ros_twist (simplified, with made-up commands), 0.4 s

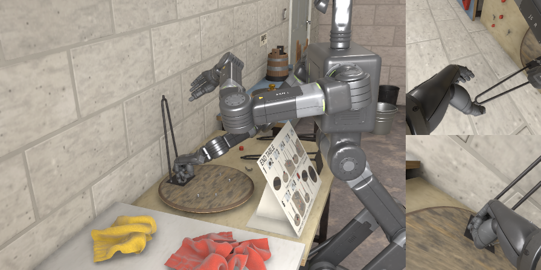R 566 -98 47, 32 -4 -95, 88 -36 31, 0, tips 21 44 80, 19 40 121, 6 43 74, -10 40 66, -22 39 59. L 492 -155 373, 82 1 -57, 10 98 16, 81, tips 15 2 124, 21 -95 125, 4 -94 125, -12 -95 122, -28 -96 107. Base. Camera 381 1360 818, 5 -93 -37, -100 -4 -4

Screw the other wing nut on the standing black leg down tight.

right_twist: {linear: {x: -0.095, y: -0.085, z: 0.052}, angular: {x: 0.00, y: 0.00, z: 0.00}}
right_gripper: {position: 0.000}
right_thumb: {thumb_x: 0.000, thumb_y: 0.000, thumb_z: 0.000}
right_index: {index_x: -0.002, index_y: 0.011, index_z: 0.006}
right_middle: {middle_x: 0.000, middle_y: 0.000, middle_z: 0.000}
right_ring: {ring_x: 0.000, ring_y: 0.000, ring_z: 0.000}
right_little: {little_x: 0.000, little_y: 0.000, little_z: 0.000}
left_twist: {linear: {x: -0.001, y: -0.001, z: 0.000}, angular: {x: 0.00, y: 0.00, z: 0.00}}
left_gripper: {position: 0.081}
left_thumb: {thumb_x: 0.000, thumb_y: 0.000, thumb_z: 0.000}
left_index: {index_x: 0.000, index_y: 0.000, index_z: 0.000}
left_middle: {middle_x: 0.000, middle_y: 0.000, middle_z: 0.000}
left_ring: {ring_x: 0.000, ring_y: 0.000, ring_z: 0.000}
left_little: {little_x: 0.000, little_y: 0.000, little_z: 0.000}
cmd_vel: {linear: {x: 0.000, y: 0.000}, angular: {z: -0.003}}
